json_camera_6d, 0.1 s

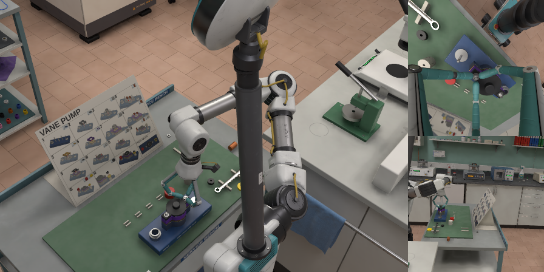R -62 217 1578, -10 74 67, -50 54 -67, 15, tips 0 -14 167, 12 7 168, -13 7 168. Camera 1375, 5 -70 -72
{"arm": {"position": [-0.062, 0.217, 1.578], "rotation": [0.858, 0.406, -0.314, -0.503, 0.541, -0.675], "gripper": 0.015, "thumb": [0.000, -0.014, 0.167], "index": [0.012, 0.007, 0.168], "middle": [-0.013, 0.007, 0.168]}}

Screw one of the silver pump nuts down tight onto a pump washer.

{"arm": {"position": [-0.062, 0.215, 1.575], "rotation": [0.993, 0.119, 0.023, -0.062, 0.664, -0.746], "gripper": 0.016, "thumb": [0.000, -0.014, 0.167], "index": [0.012, 0.007, 0.168], "middle": [-0.012, 0.007, 0.168]}}
